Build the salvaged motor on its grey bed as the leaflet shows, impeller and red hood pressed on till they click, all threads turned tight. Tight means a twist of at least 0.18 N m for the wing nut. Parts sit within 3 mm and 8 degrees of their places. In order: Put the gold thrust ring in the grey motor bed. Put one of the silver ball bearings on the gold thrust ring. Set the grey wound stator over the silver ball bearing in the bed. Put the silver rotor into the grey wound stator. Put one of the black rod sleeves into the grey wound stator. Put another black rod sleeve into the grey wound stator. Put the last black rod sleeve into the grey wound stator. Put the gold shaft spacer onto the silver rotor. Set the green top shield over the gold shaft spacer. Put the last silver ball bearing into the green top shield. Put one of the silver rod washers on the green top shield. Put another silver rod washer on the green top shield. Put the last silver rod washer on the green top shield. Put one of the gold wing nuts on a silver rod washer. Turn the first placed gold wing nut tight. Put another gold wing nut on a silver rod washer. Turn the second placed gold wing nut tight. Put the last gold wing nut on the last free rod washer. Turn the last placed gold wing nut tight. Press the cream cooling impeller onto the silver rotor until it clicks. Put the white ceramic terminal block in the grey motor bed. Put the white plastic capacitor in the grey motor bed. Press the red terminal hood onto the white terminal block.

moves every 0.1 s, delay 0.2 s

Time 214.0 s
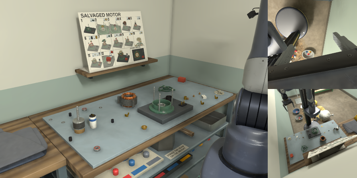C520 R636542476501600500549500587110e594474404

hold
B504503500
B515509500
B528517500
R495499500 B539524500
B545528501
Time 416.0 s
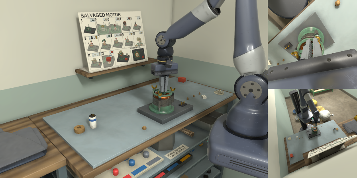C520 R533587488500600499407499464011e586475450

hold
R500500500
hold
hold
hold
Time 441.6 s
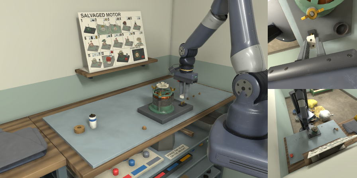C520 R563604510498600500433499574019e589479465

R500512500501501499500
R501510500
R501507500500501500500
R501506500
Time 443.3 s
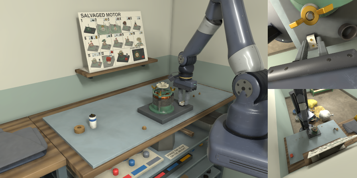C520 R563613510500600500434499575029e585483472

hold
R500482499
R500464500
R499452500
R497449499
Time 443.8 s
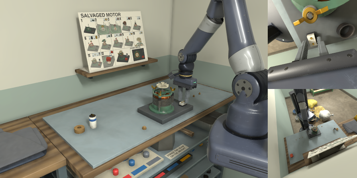C520 R563608510500600500434500575028e586481470

R486452494
R473457489500501500503
R463463485500502500500
R458466483499502500500
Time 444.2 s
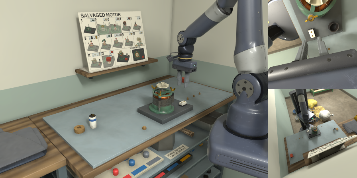C520 R559587508500600501435499576029e593475455

R456470482499502500500
R455476482499502500504
R453490481500502500500
R451505481500502501500
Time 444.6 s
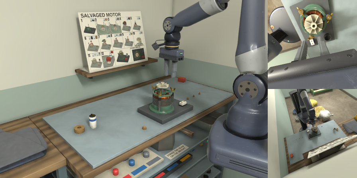C520 R541573501500600501437499578035e593474448

R451515480499502501500
R451518480499502501503
R451519481500502500500
R451520481500503500500
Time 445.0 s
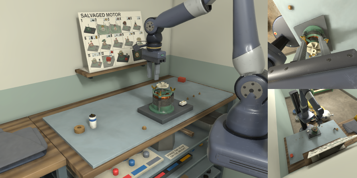C520 R520575492500600501440500580038e583476451

R452520481
R452520480500502501503
R451519480500502501500
R451519480499502501500
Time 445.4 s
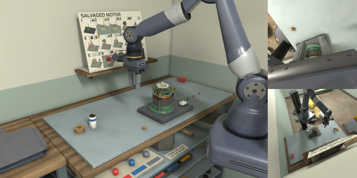C520 R498583484501600501442500582041e567483453

R452520481499502501500
R453519482500502501504
R452519481500502501500
R453519481500502501500
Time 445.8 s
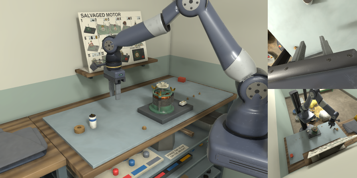C520 R477592476501600501445500584045e550493453

R461519484500502501500
R471517489
R485510494
hold
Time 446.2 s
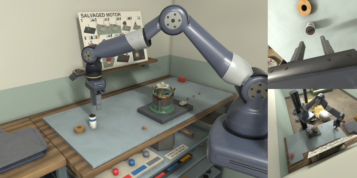C520 R458600468500600501448499585045e535508451

hold
hold
hold
hold
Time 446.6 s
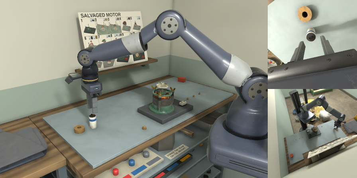C520 R455602467500600501448499585045e532512450

R502499501
R502499502
hold
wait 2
R501509497
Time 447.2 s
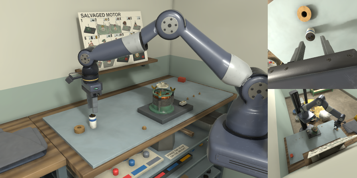C520 R455602468500600501448499585045e532512451

R500519494500501500500
R500523495
R501521498
R502513500
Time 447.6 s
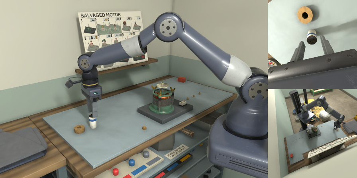C520 R455607466500600501448499586045e531514450

hold
hold
R501499501500500501460
R501499501500500501460
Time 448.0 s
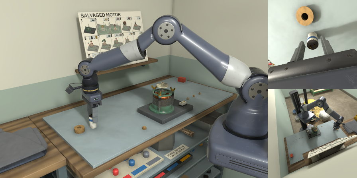C520 R455612466500600501448499586045e529516450

R502499500500500500460
hold
R501499500
hold
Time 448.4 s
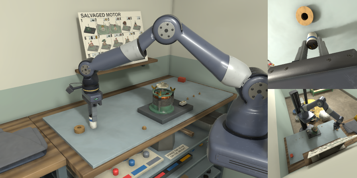C520 R455612466499600501448499586028e530516450

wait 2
R511488507500505500500
R521477514500511500500
R530471519500516500500
R535471522500519500500
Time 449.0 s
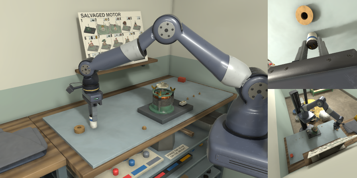C520 R457610467500600501451499587028e531514451

R538470525500520500500
R538470525500520499500
R537471524500520499500
R537471523500520500500
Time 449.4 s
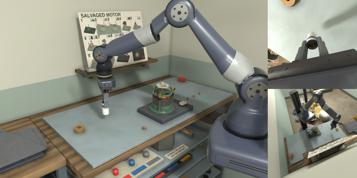C520 R471598476499600501476499597028e543500454

R538470524500521500500
R537471524500520499500
R538473525500520499500
R539476525500521500500
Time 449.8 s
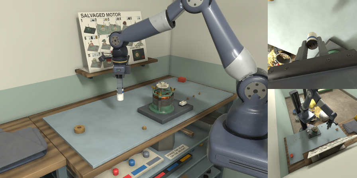C520 R487586486499600501507499600028e556490456

R541481526500521500500
R542487527500520499500
R543493528500520499500
R543498529500520499500
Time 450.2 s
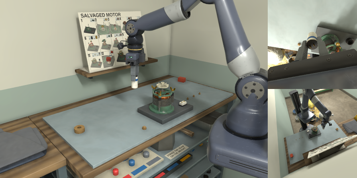C520 R504576497499600501537499593028e569483457

R544499529500520500500
R544499528500520500500
R545499529501521499500
R543501528501520499500
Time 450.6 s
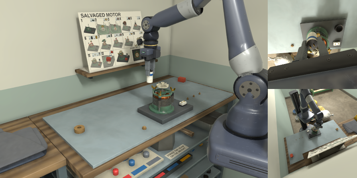C520 R522574510500600500563500578028e579479459

R541508527500519500500
R538519524500517500500
R526533516500512499500
R513542508501506499500
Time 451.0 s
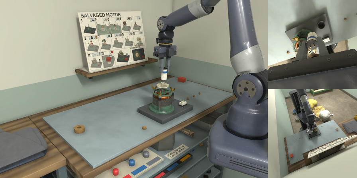C520 R541575522500600500584500555028e586478462

R504540503501502500500
R502531500
R501516499
hold
